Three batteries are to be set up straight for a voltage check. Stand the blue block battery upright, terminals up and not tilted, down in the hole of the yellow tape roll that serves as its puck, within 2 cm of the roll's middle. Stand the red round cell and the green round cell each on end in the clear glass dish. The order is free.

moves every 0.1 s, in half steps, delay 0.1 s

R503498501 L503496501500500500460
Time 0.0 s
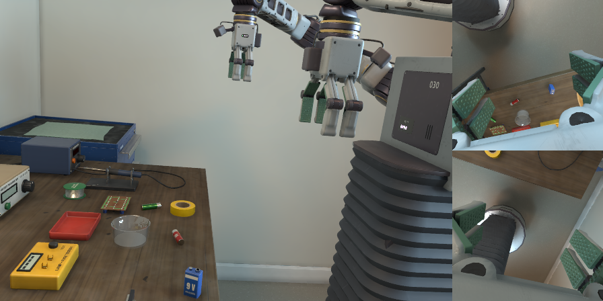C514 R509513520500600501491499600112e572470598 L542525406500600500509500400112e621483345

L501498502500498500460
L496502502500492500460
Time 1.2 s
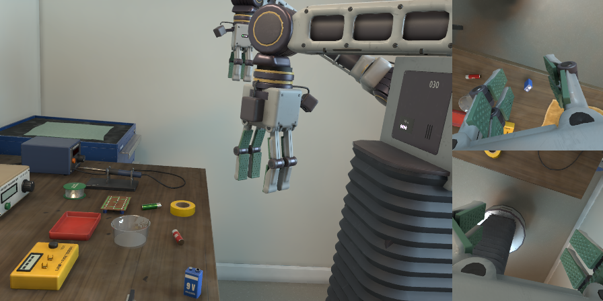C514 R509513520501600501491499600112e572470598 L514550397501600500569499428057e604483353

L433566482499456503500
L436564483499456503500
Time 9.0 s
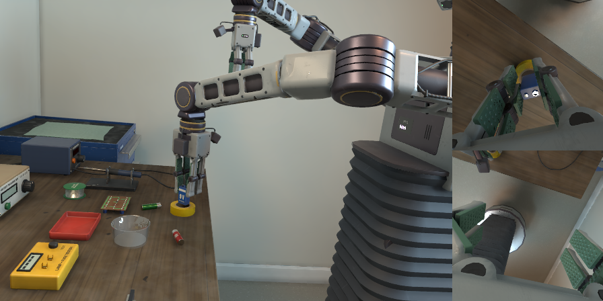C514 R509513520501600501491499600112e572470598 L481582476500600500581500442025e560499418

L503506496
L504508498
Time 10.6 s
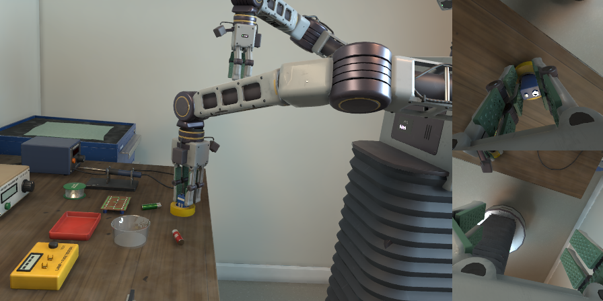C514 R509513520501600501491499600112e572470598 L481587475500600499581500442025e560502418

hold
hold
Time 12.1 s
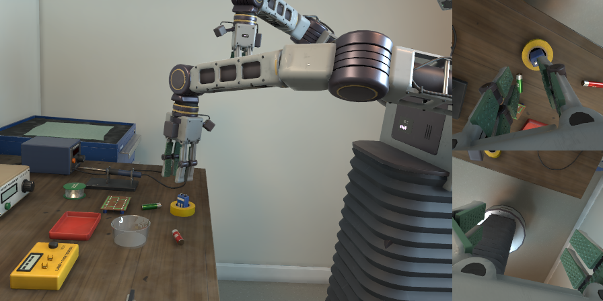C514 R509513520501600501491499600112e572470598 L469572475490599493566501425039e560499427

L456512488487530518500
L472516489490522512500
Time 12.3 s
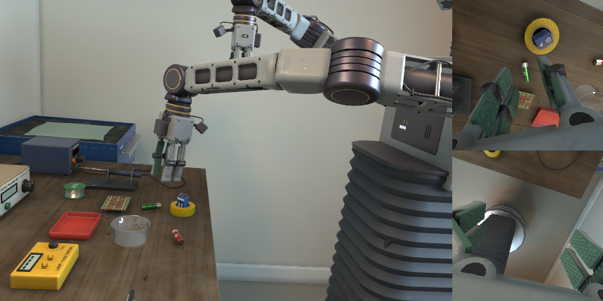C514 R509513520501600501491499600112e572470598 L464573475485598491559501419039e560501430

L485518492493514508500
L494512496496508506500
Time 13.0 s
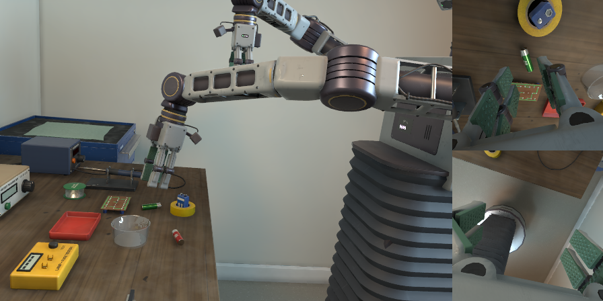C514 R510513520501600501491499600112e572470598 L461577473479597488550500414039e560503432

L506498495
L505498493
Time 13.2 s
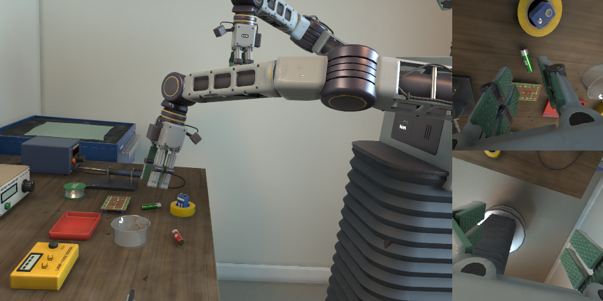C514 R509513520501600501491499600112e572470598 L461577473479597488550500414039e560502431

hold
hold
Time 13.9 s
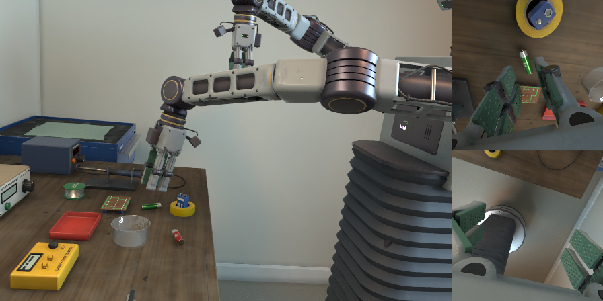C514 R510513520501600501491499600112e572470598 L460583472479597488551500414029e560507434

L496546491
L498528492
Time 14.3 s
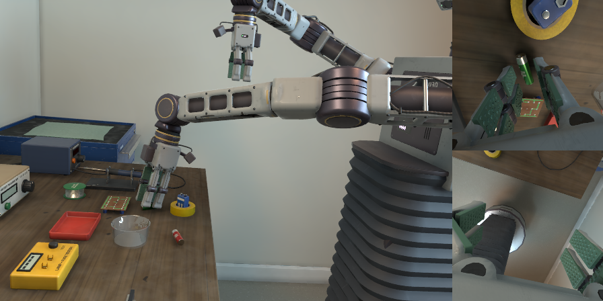C514 R509513520501600501491499600112e572470598 L458591471480597487551500414029e560513438

hold
hold
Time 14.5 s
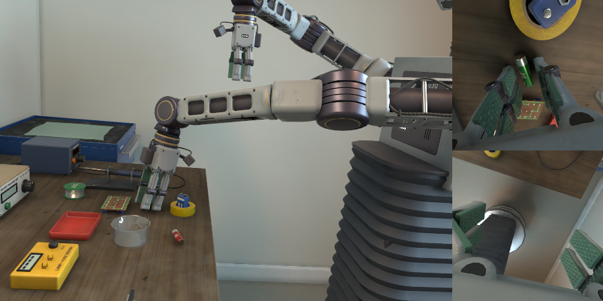C514 R510513520501600501491499600112e572470598 L458591471479597487551500414029e561514439

hold
L507496496501500502471
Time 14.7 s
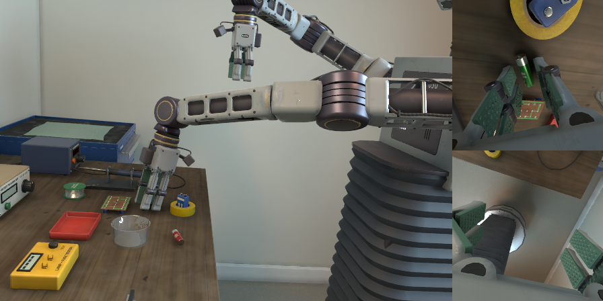C514 R509513520501600501491499600112e572470598 L457591471479597487551500414029e561514439

hold
L504496496500500500500
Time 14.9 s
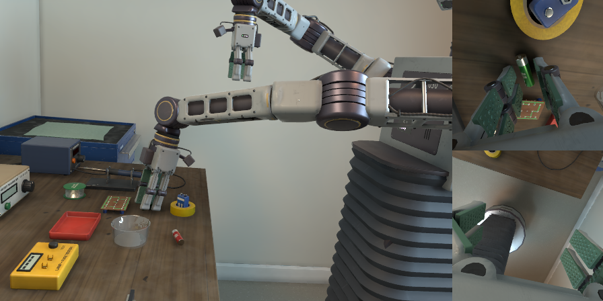C514 R509513520501600501491499600112e572470598 L458591471479597488551500414018e560513437

L505496497
hold
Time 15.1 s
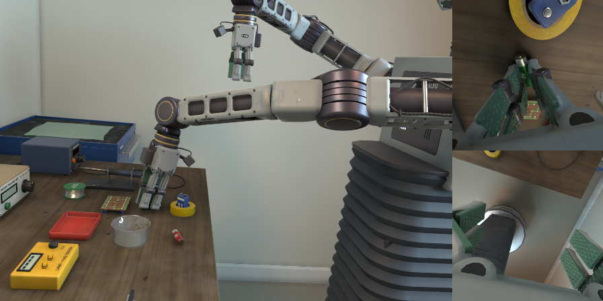C514 R510513520501600501491499600112e572470598 L457591471479597488551500414013e561514438

hold
hold
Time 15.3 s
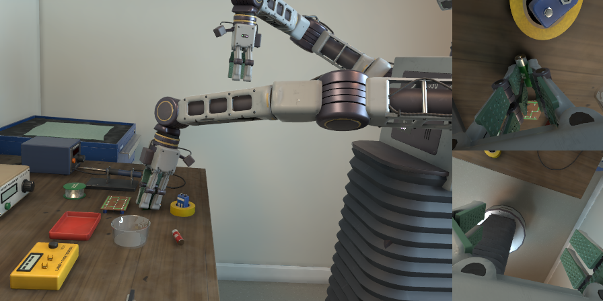C514 R509513520501600501491499600112e572470598 L458591471479597487551500414013e561514438

hold
L506490495
L507480492
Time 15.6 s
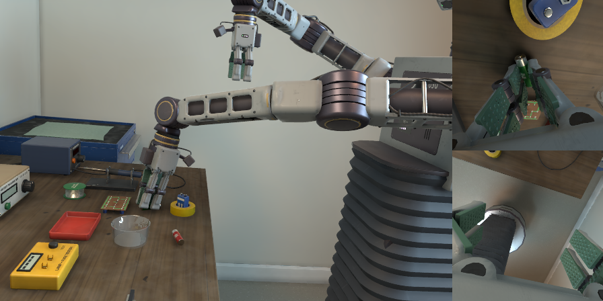C514 R509513520501600501491499600112e572470598 L458591471479597487551500414013e560513438

L509472469500490500500
L510470435500478500500
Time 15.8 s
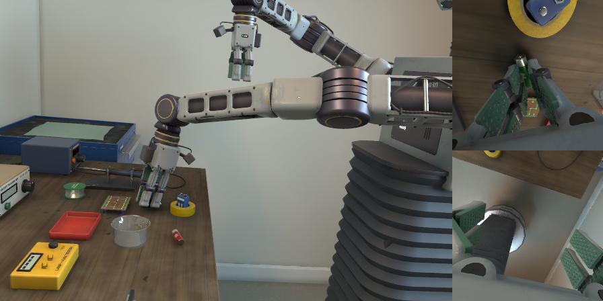C514 R509513520501600501491500600112e572470598 L458588469479597487553500416013e560511434

L511486419502472499500
L512512425502474499500
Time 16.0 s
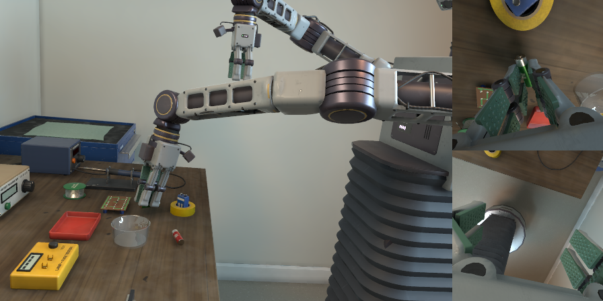C514 R510513520501600501491500600112e572470598 L459587460481597485562500422013e559508426

L510524448500482500500
L506516477
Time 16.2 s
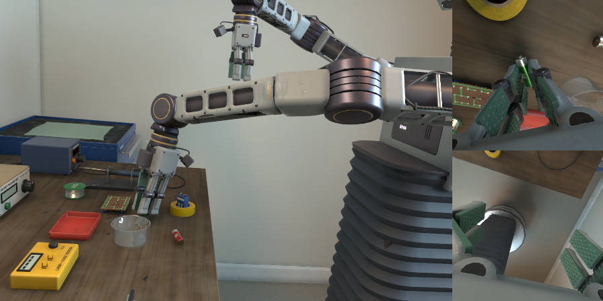C514 R510513520501600501491499600112e572470598 L459590454482597484568501427013e559508423

L504506496500498500516
L504500500
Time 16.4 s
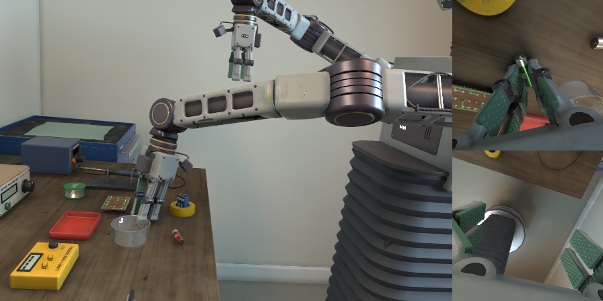C514 R509513520501600501491499600112e572470598 L459591453482597484568500427015e559509422

hold
hold
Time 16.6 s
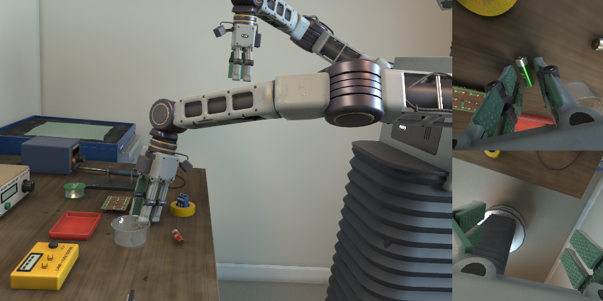C514 R510513520501600501491499600112e572470598 L460591453482597484569500427029e559509422

hold
hold
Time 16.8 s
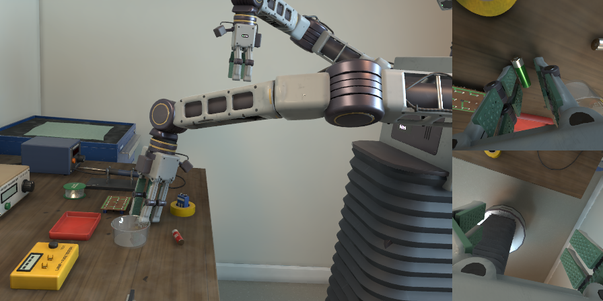C514 R509513520501600501491499600112e572470598 L459591453482597484569500427029e559509422

L507496501501500497500
L513494507505500493500
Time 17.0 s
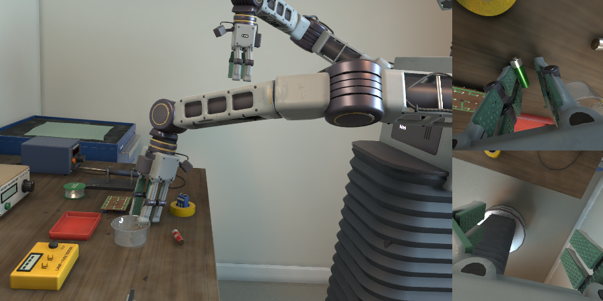C514 R509513520501600501491499600112e572470598 L460591453483597484569500427029e559509423

L524494517512500487500
L537496529518502482500
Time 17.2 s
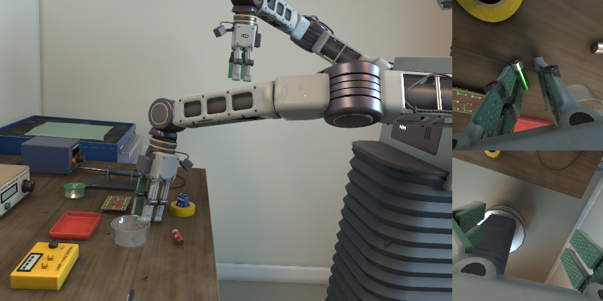C514 R509513520501600501491499600112e572470598 L463591456489599490568500427029e559510423

L539500529520500481500
L532502524516500483500
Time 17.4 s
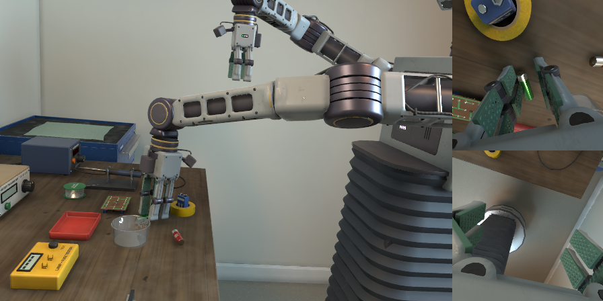C514 R510513520501600501491499600112e572470598 L466591459495600495568500427029e559511422

L520502513512500487500
L512500505
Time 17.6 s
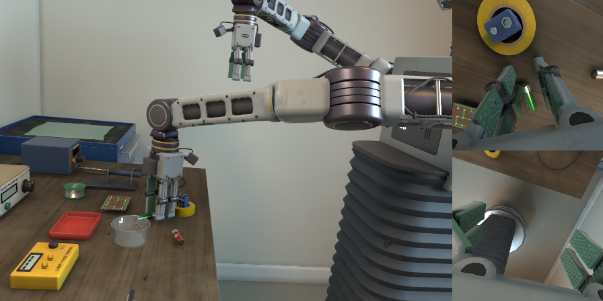C514 R510513520501600501491499600112e572470598 L468592461500600500568500427029e560512423

hold
hold
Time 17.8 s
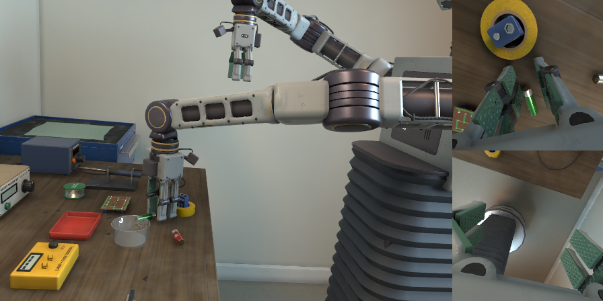C514 R509513520501600501491499600112e572470598 L468592461500600500568500427029e560512423

hold
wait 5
L503498501500502500500
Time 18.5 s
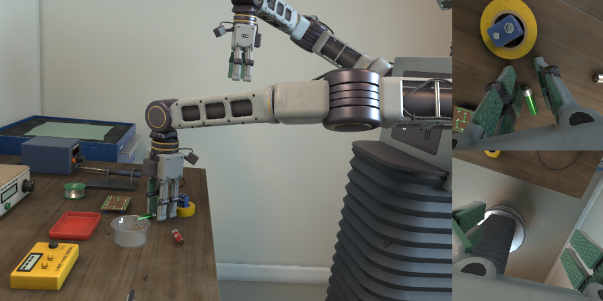C514 R509513520501600501491499600112e572470598 L468592461500600500568500427029e560512423

L500500504500504500500
L500500504
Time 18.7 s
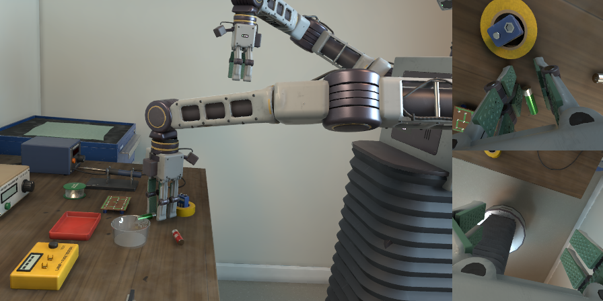C514 R510513520501600501491499600112e572470598 L467592462500600500568500426029e560513425

L501500502500502500471
hold
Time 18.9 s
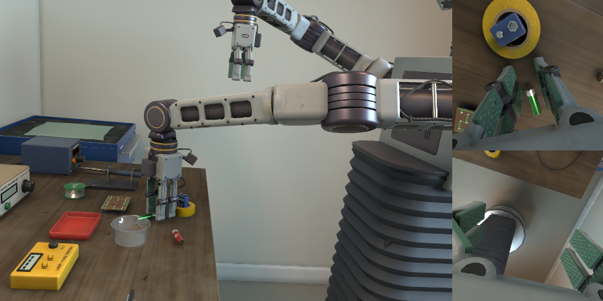C514 R509513520501600501491499600112e572470598 L467592462500600500567500426029e560514427

hold
hold
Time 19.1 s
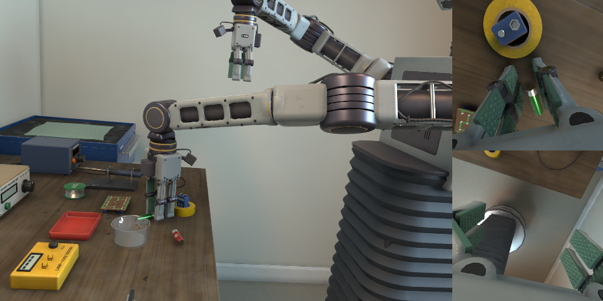C514 R509513520501600501491499600112e572470598 L467593462501600500567500426013e560514428

hold
hold
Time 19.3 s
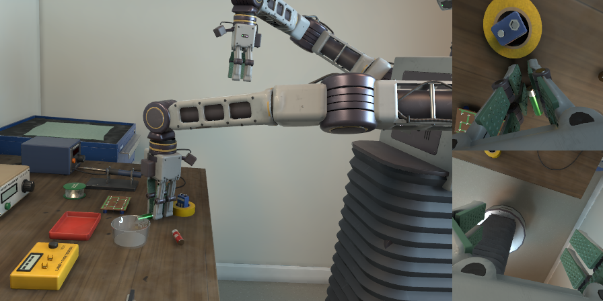C514 R509513520501600501491499600112e572470598 L466593462501600500567500426013e560514428

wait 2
L506494499
L506484499
L507470496
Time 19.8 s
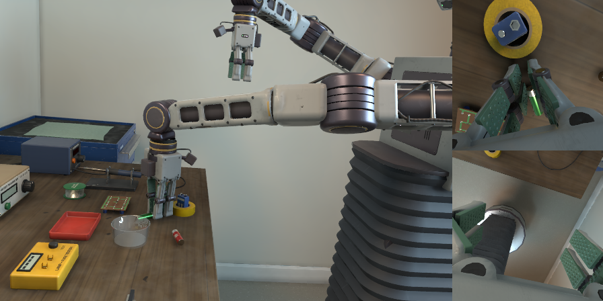C514 R509513520501600501491499600112e572470598 L467592462500600500567500425013e560514427

L504440491506496499500
L502412486514490497500
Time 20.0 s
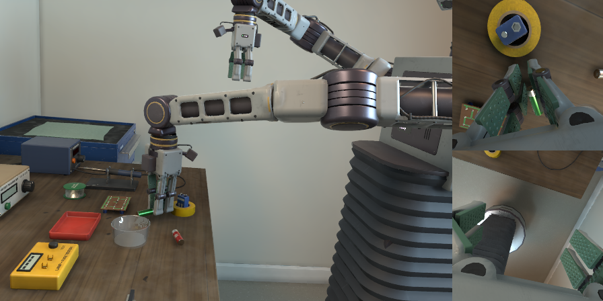C514 R509513520501600501491500600112e572470598 L466584462501600503568502427013e559510424

L499410476530482492500
L497428468543472487500
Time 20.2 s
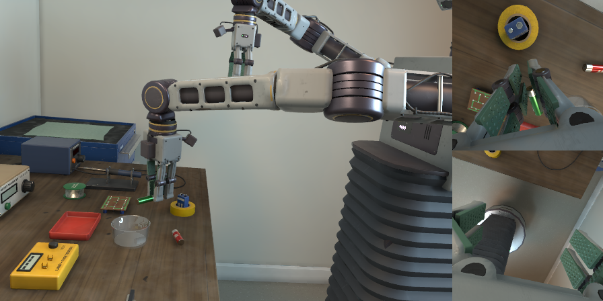C514 R510513520501600501491500600112e572470598 L466576460502599512572506431013e560507419

L494448461552466487500
L493460459554466487500
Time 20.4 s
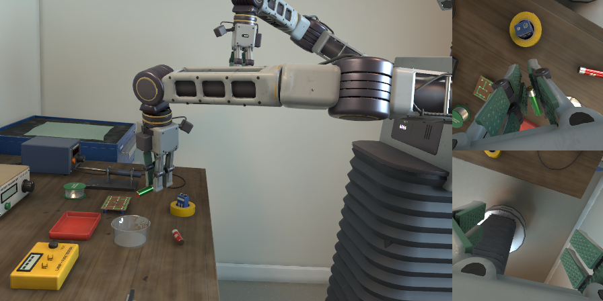C514 R510513520501600501491500600112e572470598 L465570456504595531581515443013e560507412

L493470459552466487500e509524455
L493476459553466489500e512528452
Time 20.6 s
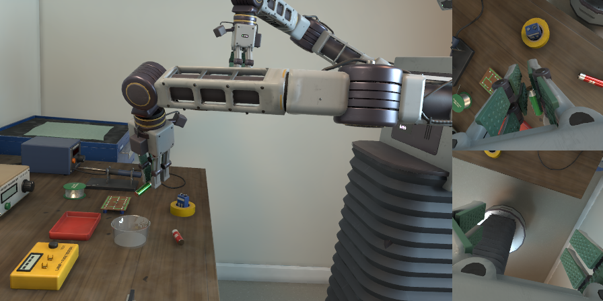C514 R509513520501600501491499600112e572470598 L464567452503587549588520458013e562509406

L493480459554466491500
L492482457554466491500
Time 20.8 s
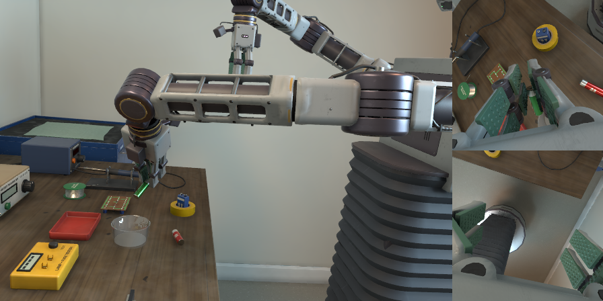C514 R509513520501600501491499600112e572470598 L462565447499575566594524474013e564513399

L493490459553466489500
L494494461554466491500
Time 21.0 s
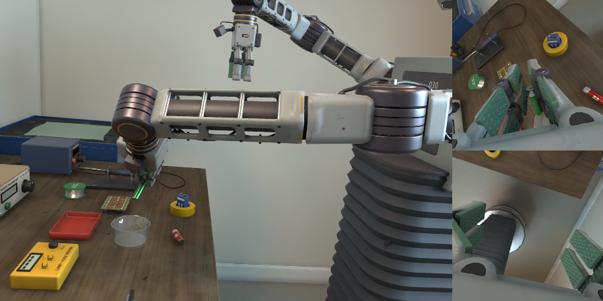C514 R510513520501600501491499600112e572470598 L461564443492561579597524492013e566518392

L492496462552466492500
L492500462552466492500
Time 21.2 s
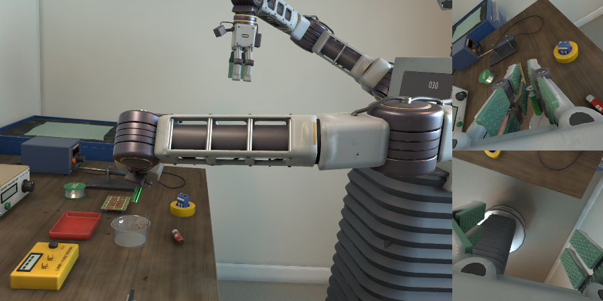C514 R509513520501600501491499600112e572470598 L459564437480541589597519513013e570524386

L493506463553466494500
L492510466551466495500
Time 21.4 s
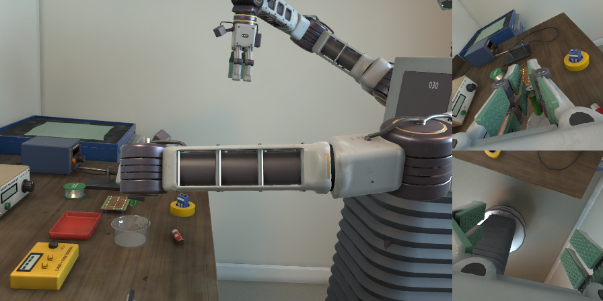C514 R510513520501600501491499600112e572470598 L458565433469523592595513528013e574531381

L494514470547470495500
L496518479538476495500
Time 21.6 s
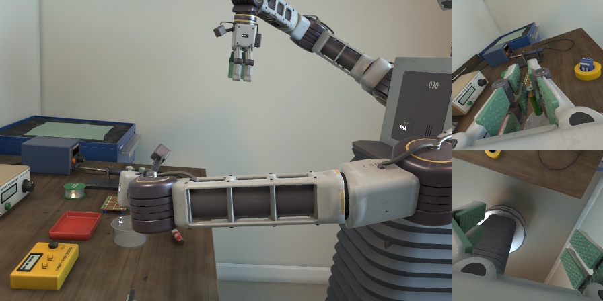C514 R510513520501600501491499600112e572470598 L457567431462512592592507538013e578538379

L500518491526484498500
L502516499517490498500
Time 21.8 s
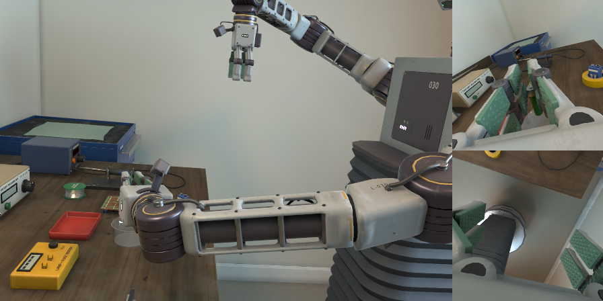C514 R510513520501600501491499600112e572470598 L457569429456503590590502544013e581542379

L503508501508494498500
hold
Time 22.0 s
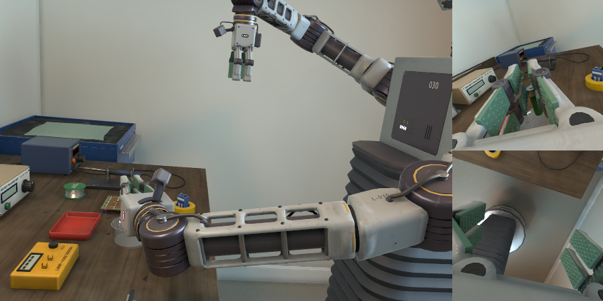C514 R509513520501600501491499600112e572470598 L457571429454500589589500546013e582544379

hold
hold
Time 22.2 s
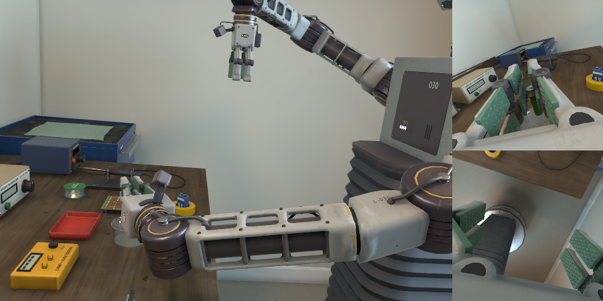C514 R510513520501600501491499600112e572470598 L457570429454500589589500546013e582544379

hold
L502496504
L503496505
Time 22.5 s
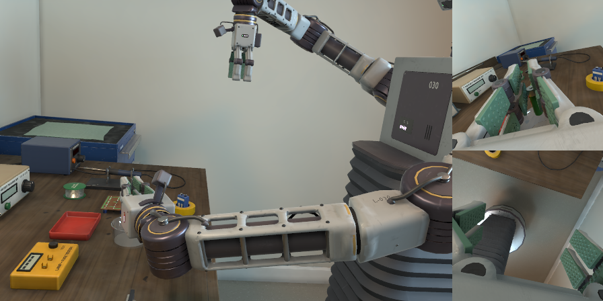C514 R510513520501600501491499600112e572470598 L457570430454500589589500546013e582544379

hold
hold
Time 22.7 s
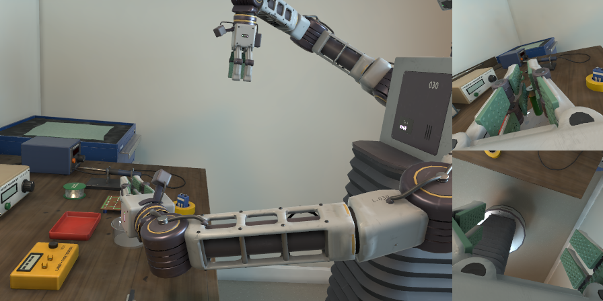C514 R510513520501600501491499600112e572470598 L457571430454500589589500546013e582544379

hold
L504500503
L504504503
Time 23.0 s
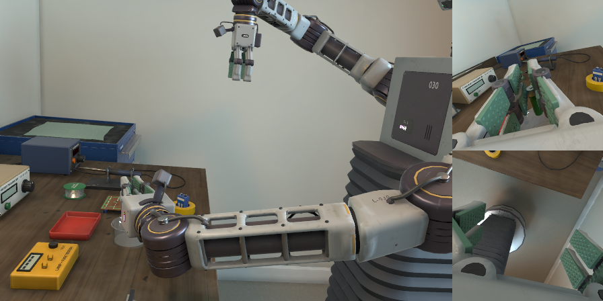C514 R510513520501600501491499600112e572470598 L457571430454500589589500546013e582544379

L504506503
L504506503
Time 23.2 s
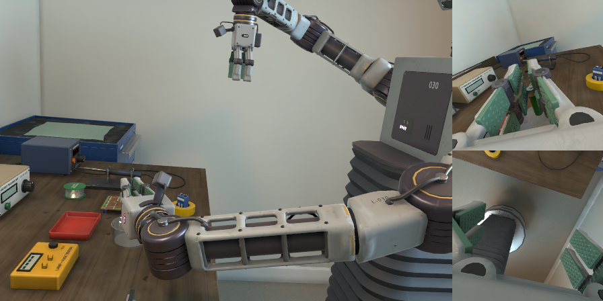C514 R510513520501600501491499600112e572470598 L457572430454500589589500546013e581545380

L504508503
L504508500
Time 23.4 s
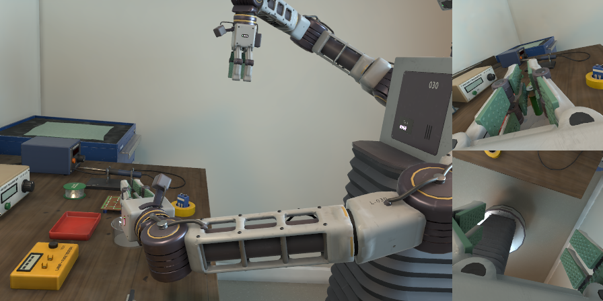C514 R510513520501600501491499600112e572470598 L457574430454500589589500546013e581545380

L504508500
L503508501
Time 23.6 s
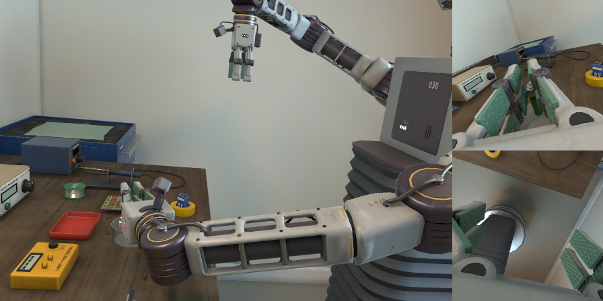C514 R510513520501600501491499600112e572470598 L457575430454500589589500546013e581546381

L504506503
L504506503
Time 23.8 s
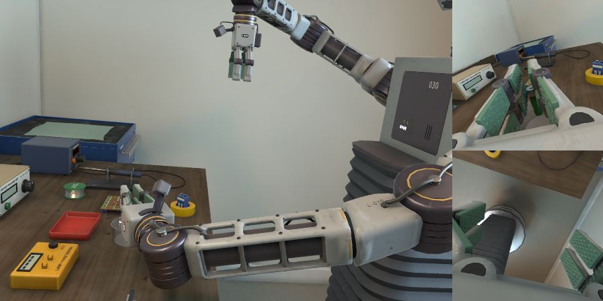C514 R509513520501600501491499600112e572470598 L457576430454500589589500546013e581546382

L503508501
L503508501
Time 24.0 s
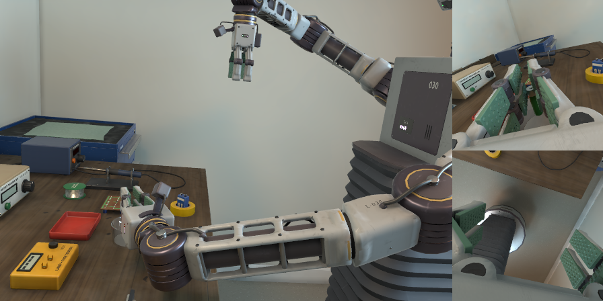C514 R510513520501600501491499600112e572470598 L457577430454500589589500546013e580547383

L504506500
L504506500
